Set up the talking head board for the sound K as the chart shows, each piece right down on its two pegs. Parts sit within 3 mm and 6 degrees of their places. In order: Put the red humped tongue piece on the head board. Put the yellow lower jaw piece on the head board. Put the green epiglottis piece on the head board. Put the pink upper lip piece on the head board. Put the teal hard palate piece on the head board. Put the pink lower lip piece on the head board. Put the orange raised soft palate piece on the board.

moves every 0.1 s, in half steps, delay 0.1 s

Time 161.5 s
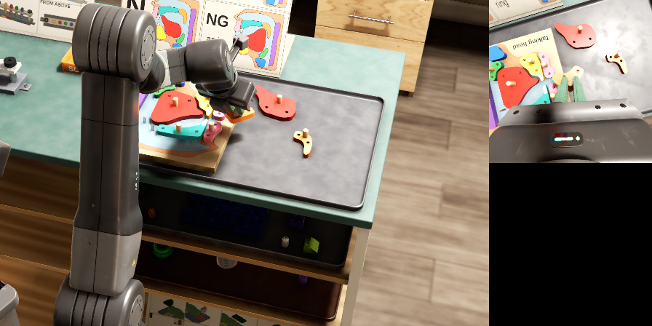C542 R503764584525586545588499453010e461657491

R409498504500540500500
R411498505502540501500
R411498505502540501500
R411498505502540501500
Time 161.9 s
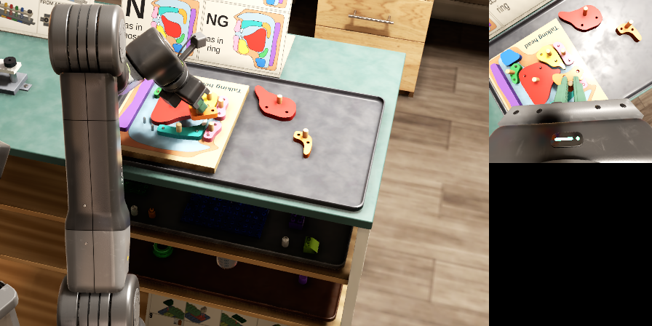C542 R483764585537586536571499430010e451657492

R409500504500540500500
R411500503499538502500
R414500502499536502500
R426502502500532500500
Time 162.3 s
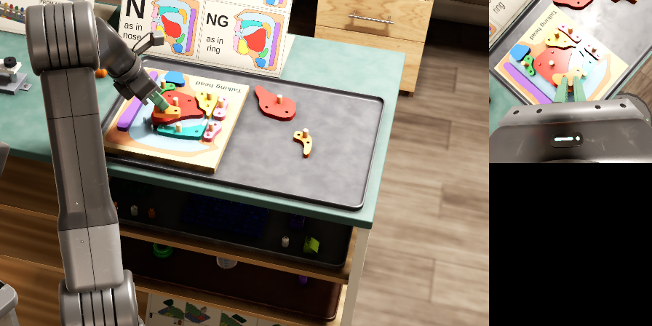C542 R463764586545586524548499412010e441660497

R442508502500526500500
R468518501500514500500
R488524498
R499518497
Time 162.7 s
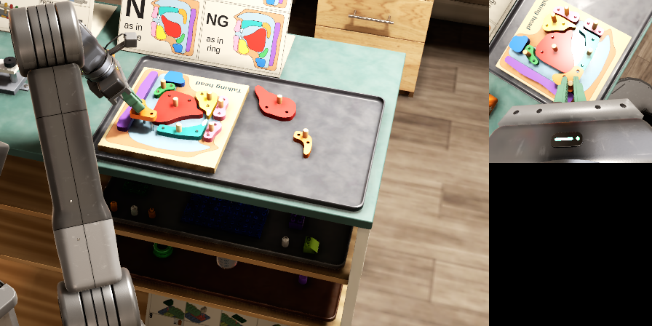C542 R453767587549586517534499406010e434664502

hold
hold
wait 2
R503498497500502500500
hold
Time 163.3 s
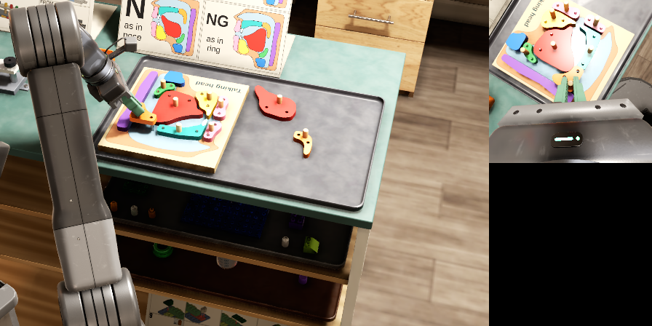C542 R453768587549586517534499406010e433665503

R503498497
hold
hold
hold
R501504498502500501500
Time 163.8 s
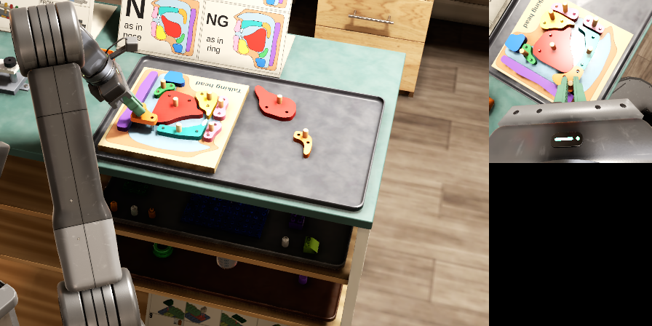C542 R453768587549586516533499406010e434665503

R501512498502498501500
R501514498
R501512498
R501512498
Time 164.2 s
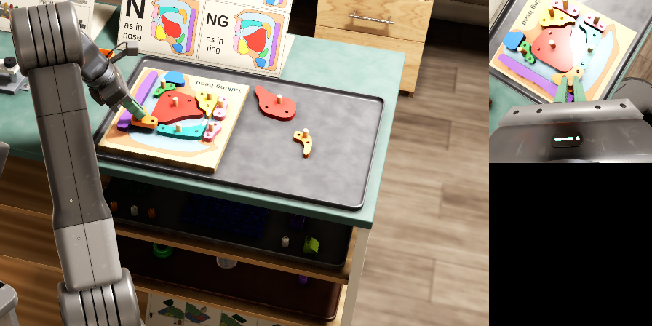C542 R453771587549586517534500406010e433665504

R501514498
R501514498
R501512498
hold
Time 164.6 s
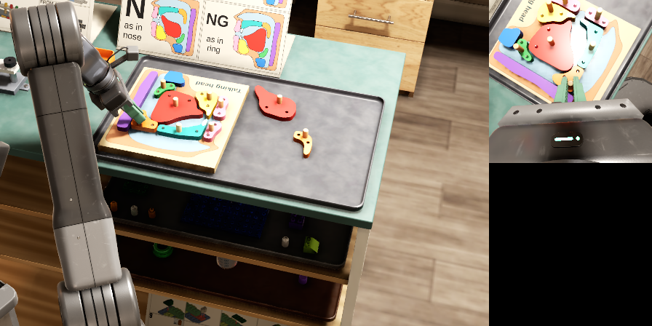C542 R453774587549586517534500406010e433666505

hold
hold
R501500498500500500519
hold
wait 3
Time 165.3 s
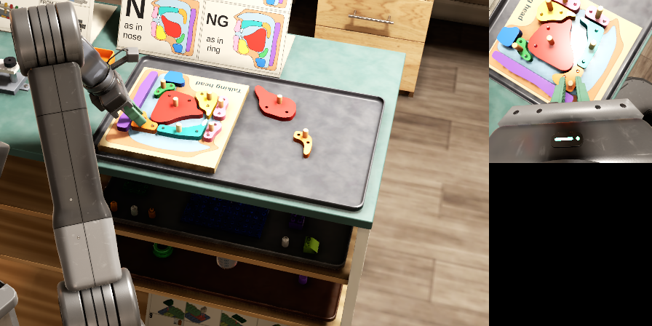C542 R453774587549586517534500406028e433667506

hold
R501490498
R501474498
R501456498
R501440498
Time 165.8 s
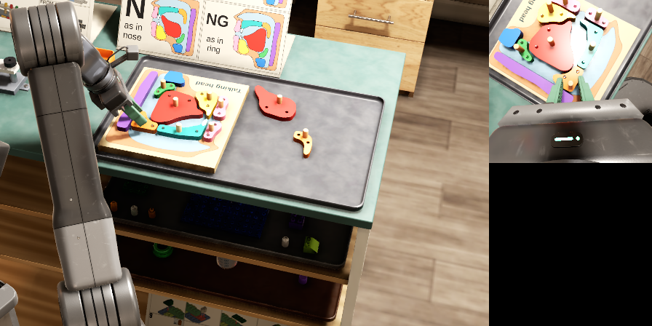C542 R453772587549586517534500406029e433666505

R500426494
R500416487
R501418475
R502430454
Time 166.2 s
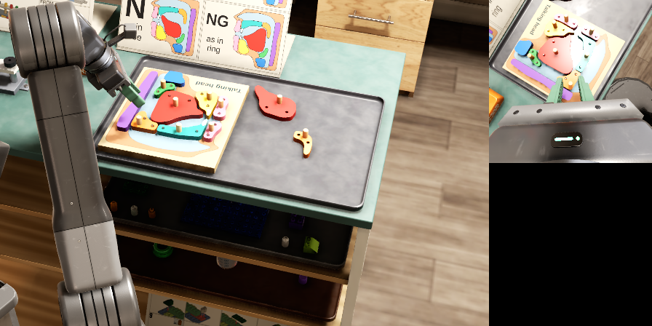C542 R453757586548586518534500406029e435661497

R501452441
R502476439
R501494447
R502500460
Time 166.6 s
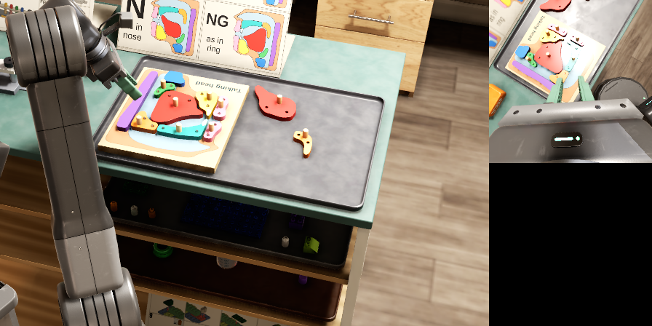C542 R453747575549586518534500406029e438655484

R503500475
R502500488
hold
hold
